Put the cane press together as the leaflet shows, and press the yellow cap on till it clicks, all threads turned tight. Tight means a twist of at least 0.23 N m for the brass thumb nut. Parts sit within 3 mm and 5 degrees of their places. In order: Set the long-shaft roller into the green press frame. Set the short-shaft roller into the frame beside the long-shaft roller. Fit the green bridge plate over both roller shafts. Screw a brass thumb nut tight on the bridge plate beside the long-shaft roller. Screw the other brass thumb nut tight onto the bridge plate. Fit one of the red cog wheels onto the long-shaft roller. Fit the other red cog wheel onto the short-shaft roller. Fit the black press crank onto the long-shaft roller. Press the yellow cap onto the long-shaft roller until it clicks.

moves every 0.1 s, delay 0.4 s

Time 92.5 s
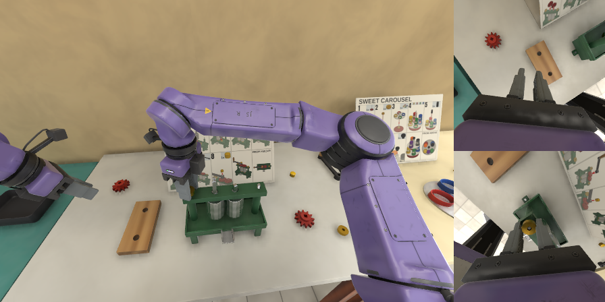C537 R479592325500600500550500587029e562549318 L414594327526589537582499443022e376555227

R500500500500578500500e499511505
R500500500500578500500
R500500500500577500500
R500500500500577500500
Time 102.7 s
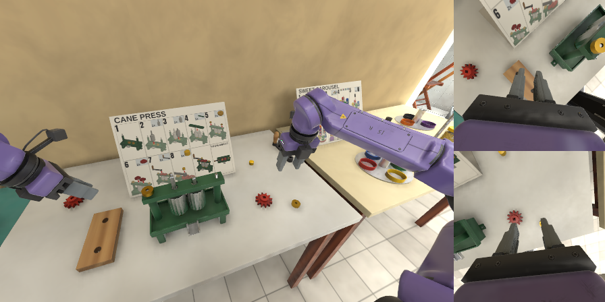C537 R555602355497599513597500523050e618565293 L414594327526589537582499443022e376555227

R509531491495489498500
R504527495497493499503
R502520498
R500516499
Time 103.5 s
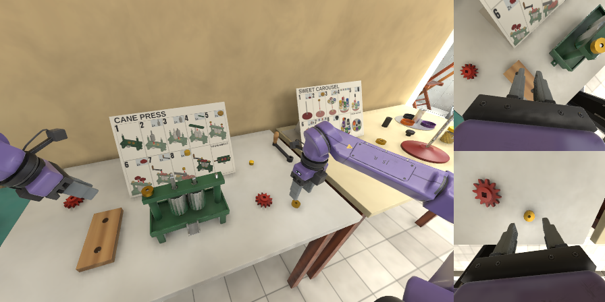C537 R564621347499600500587500549053e623575287 L414594327526589537582499443022e376555227

hold
hold
R499508500500500499495
R499516500500501499491
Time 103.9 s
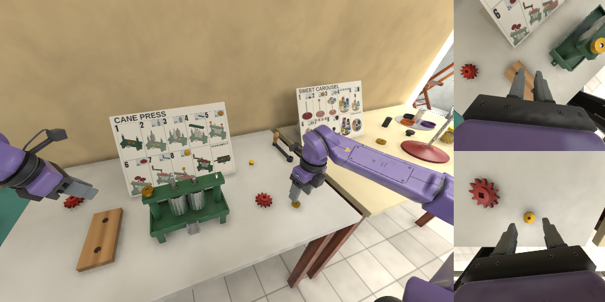C537 R564623347499600500587500549053e623576287 L414594327526589537582499443022e376555227

R499527500
R500532500
R500530500
R500523500
R500514500
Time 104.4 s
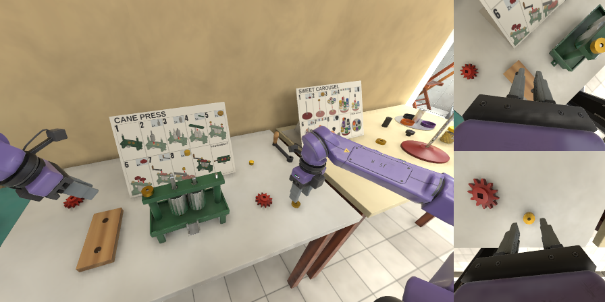C537 R564625347500600500587500549044e623576287 L414594327526589537582499443022e376555227

hold
hold
R500500500500500500460
R500500500500500500460
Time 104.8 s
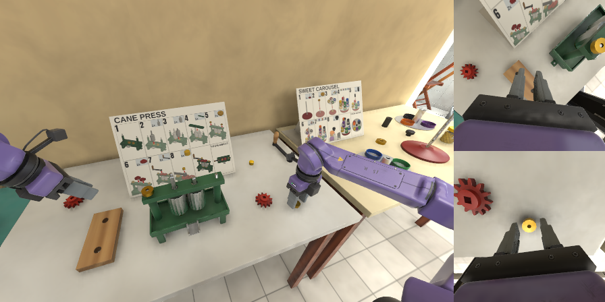C537 R564634347500600500588500548044e623577287 L414594327526589537582499443022e376555227

R500499500500500500464
hold
hold
hold
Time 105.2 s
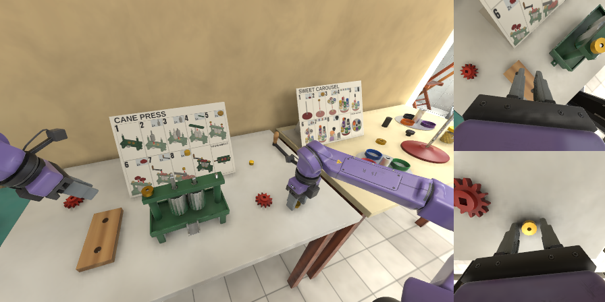C537 R564635347500600500588500548036e623577287 L414594327526589537582499443022e376555227

R500492500500499500500
R499484500500498500500
R496475501500493500500
R490469502500487500500
R481465504500481500500
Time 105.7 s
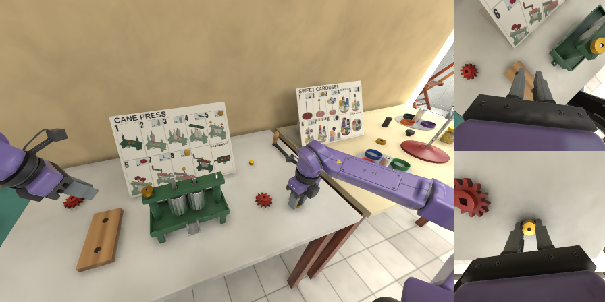C537 R564635347500600500588500548027e623577287 L414594327526589537582499443022e376555227

R473463505500477500500
R466464506500475500500
R461467507500474500500
R458469506500474500500
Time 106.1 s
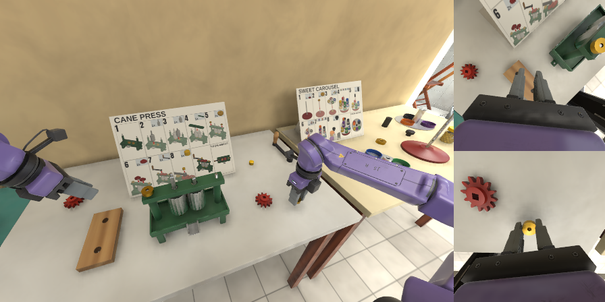C537 R562627347500600500582500557027e622574289 L414594327526589537582499443022e376555227

R456472506500474500500
R454473504500474500500e470474524
R454474504500473500500
R453474502500473501500
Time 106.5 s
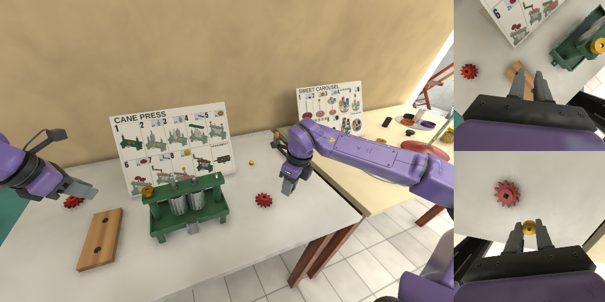C537 R552617350501600500565499576027e616565296 L414594327526589537582499443022e376555227

R453475501499473501500
R454475499500474501500
R454475498500474500500
R454474496500474500500
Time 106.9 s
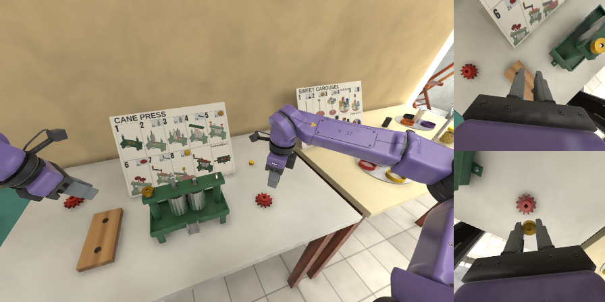C537 R540610351501600500545499589027e609559301 L414594327526589537582499443022e376555227

R455473495500473500500
R455473493500473501500
R456472492500473501500
R457472489500474501500
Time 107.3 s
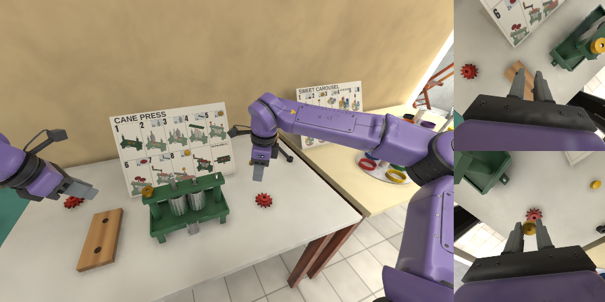C537 R524602351501600500516500599027e596550308 L414594327526589537582499443022e376555227

R458471487500474500500
R459471484500474500500
R462471481500474500500
R467477481500477500500
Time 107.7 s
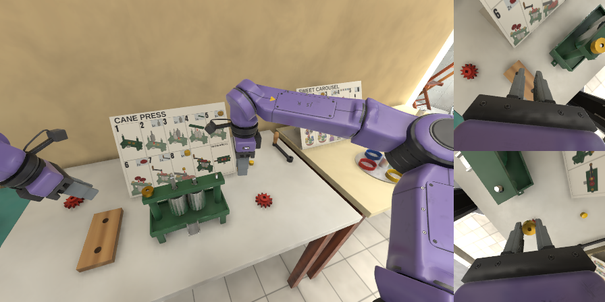C537 R513594349501600500491500600027e588546310 L414594327526589537582499443022e376555227

R475484482500481500500
R484497487500488500500
R492508492
R497514497
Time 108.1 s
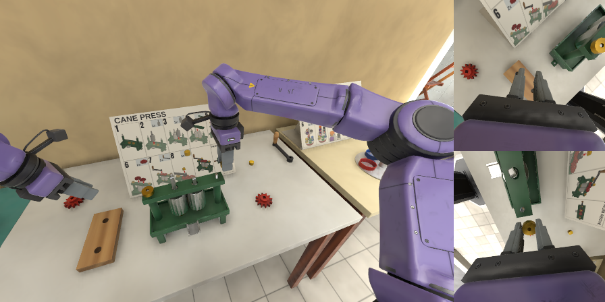C537 R499585344501600500462500592027e576539310 L414594327526589537582499443022e376555227

R499514499
R500510500
R500506500
hold
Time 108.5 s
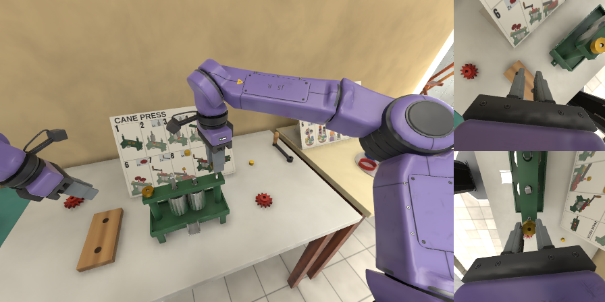C537 R495585341501600500452500588027e573538310 L414594327526589537582499443022e376555227

hold
R500501500
hold
hold
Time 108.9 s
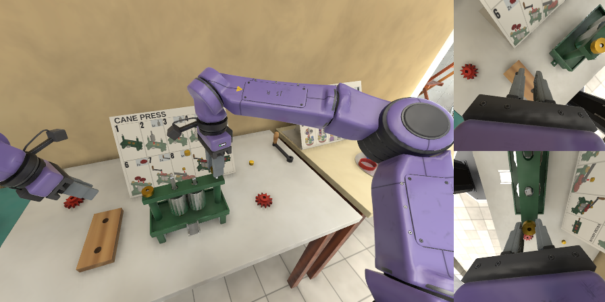C537 R495588340501600500452500588027e573540311 L414594327526589537582499443022e376555227

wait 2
R501501500500499501500
R501503500
R501505500
R501506500
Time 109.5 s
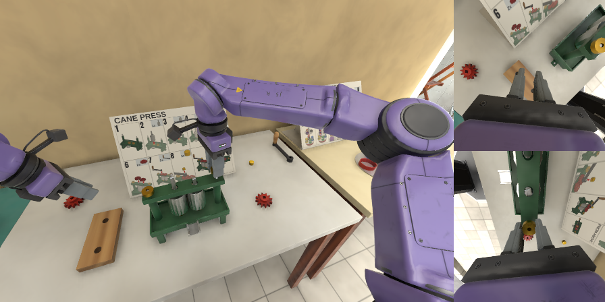C537 R495588340501600500452500588027e573540312 L414594327526589537582499443022e376555227

R500506499
R500507499
R500507499
R500506500
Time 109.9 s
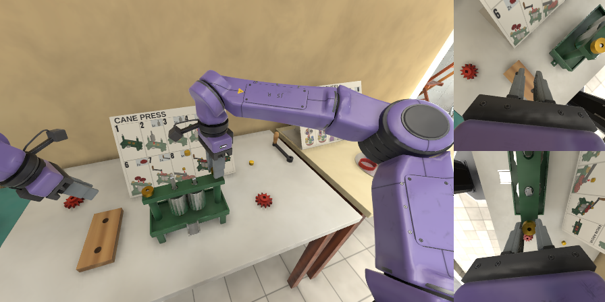C537 R495589341500600500452500588027e574541312 L414594327526589537582499443022e376555227

R500504500
R500502500499500501500
hold
hold
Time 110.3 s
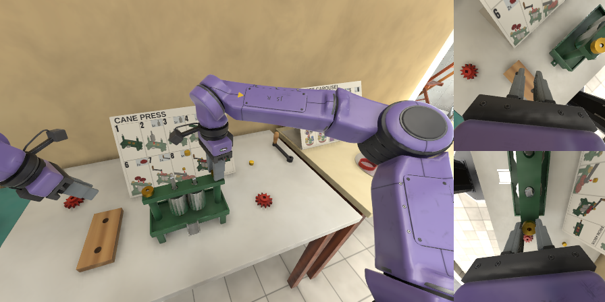C537 R495591340500600501452500587027e574541312 L414594327526589537582499443022e376555227

hold
R500501500500522500500
R500501500500543500500
R500501500499563500500
R500501499499571500500
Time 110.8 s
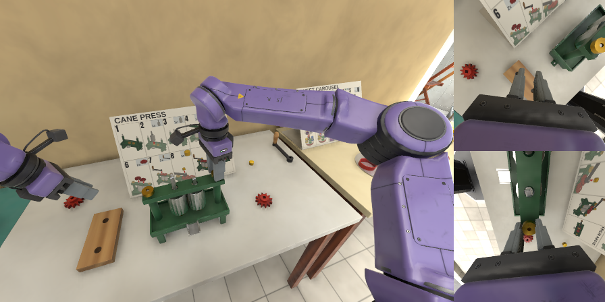C537 R495592341500600500452500587027e574542312 L414594327526589537582499443022e376555227

R500501499499575500500
R500501499500576500500
R500501499500576500500
R500501499500576500500
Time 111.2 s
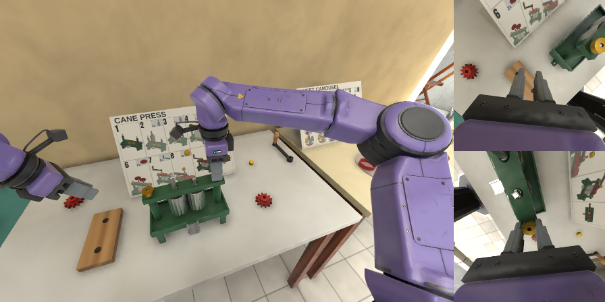C537 R495592341500600500499500600027e574542313 L414594327526589537582499443022e376555227

R500501499499576500500
R500501499499576500500
R500501499499576500500
R500501498500577500500e501506503
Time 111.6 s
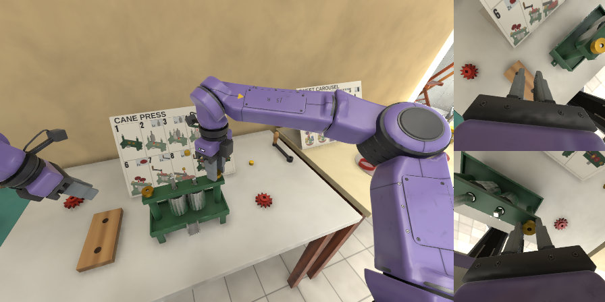C537 R495592341500600500562500579027e574542313 L414594327526589537582499443022e376555227

R499500498500577500500
R499500498500577500500
R499500498500576501500
R499500498500576501500
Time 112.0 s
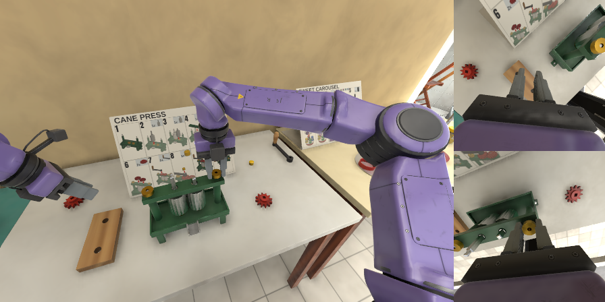C537 R495592341500600500600500503027e574543313 L414594327526589537582499443022e376555227

R499500498500576501500
R499500499499576500500
R499500499499576500500
R499500499500576500500
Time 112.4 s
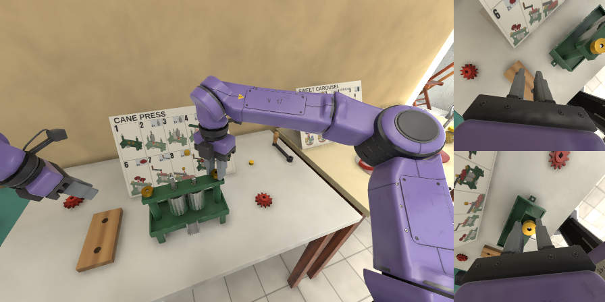C537 R495592341500600500573500431027e575544314 L414594327526589537582499443022e375555226

R498500499500576500500
R498500499500573501500
R498500499500555501500
hold
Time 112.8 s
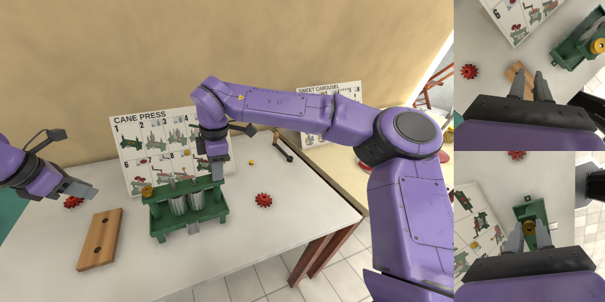C537 R496592341500600500513500401027e575545314 L414594327526589537582499443022e376555227

hold
hold
hold
hold
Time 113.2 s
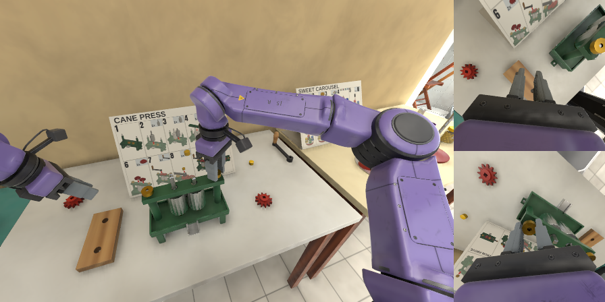C537 R495592340500600500444500417027e575546315 L414594327526589537582499443022e375555227

R499500500500500500500
hold
hold
hold
R500500500
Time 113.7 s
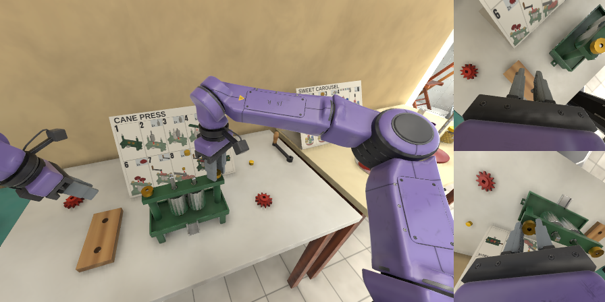C537 R496592340500600500440500420027e575546315 L414594327526589537582499443022e376555227

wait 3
R500500500500500500511
hold
hold
R499500500500486500500
R499500500500464501500
R499499500500443501500
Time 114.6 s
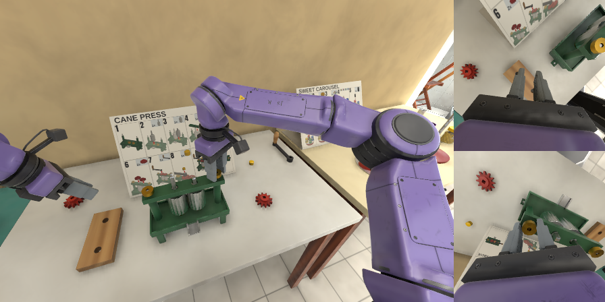C537 R496592340500600500440500420038e575546315 L414594327526589537582499443022e376555227

R499499499500429501500
R500499499500423500500
R500500500501421500500
R500500500501421500500
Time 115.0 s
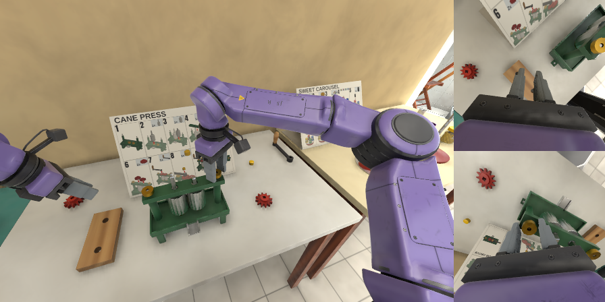C537 R495592340500600500449500414038e575546315 L414594327526589537582499443022e376555227

R500500500500421500500
R500500500500420500500
R500500500500420500500
R500500500501420500500
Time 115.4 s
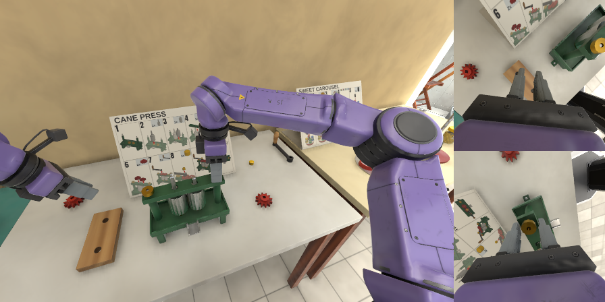C537 R495592340500600500531500405038e575544314 L414594327526589537582499443022e376555227

R500500500501420500500
R500500500500420500500
R500500500500420500500
R500500500500421500500
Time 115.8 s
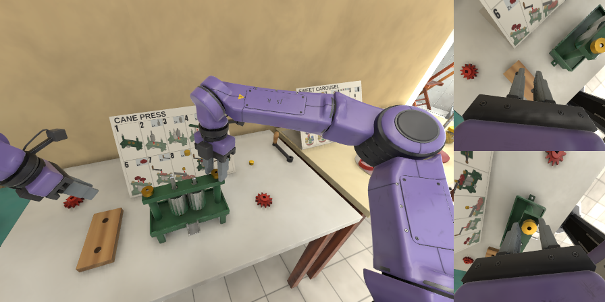C537 R495592340500600499591500458038e575543313 L414594327526589537582499443022e376555227

R500500500500421501500
R500499500500421501500
R500499500500420501500
R500499500500420500500
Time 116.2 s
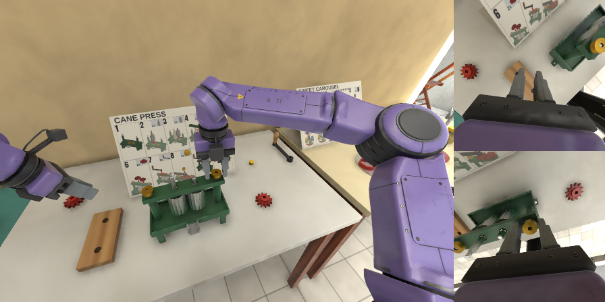C537 R495592340500600500592500538038e574543313 L414594327526589537582499443022e376555227

R500500500500420500500
R500500500501420500500
R500500500500420500500
R500500500500420500500
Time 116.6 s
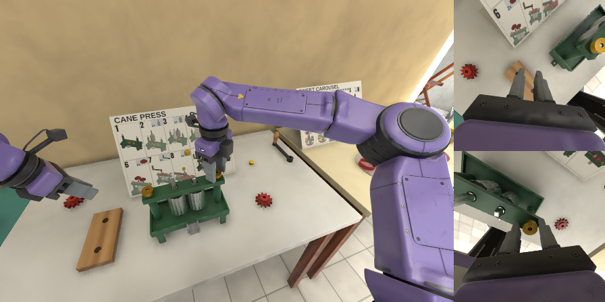C537 R495592340500600500535500594038e575542313 L414594327526589537582499443022e376555227

R500500500500421500500
R500500500500421500500
R500500500500421500500
R501500500500420500500
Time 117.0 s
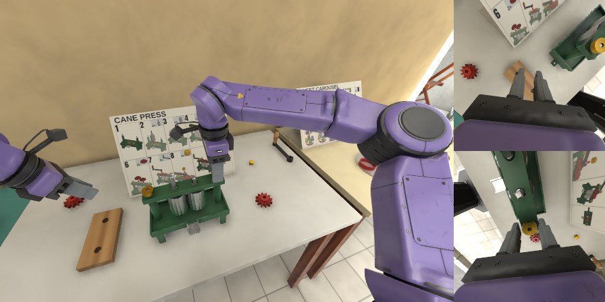C537 R495592340500600500455500589038e574541312 L414594327526589537582499443022e376555227

R500500500500420500500
R500500500500434500500
R500500499500457500500
hold
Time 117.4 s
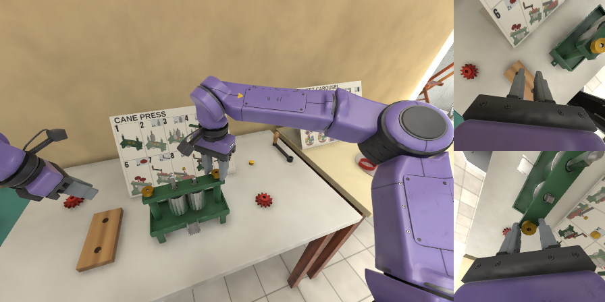C537 R495592340500600500404500528038e574541312 L414594327526589537582499443022e376555227

R500500499500492500462
hold
hold
hold
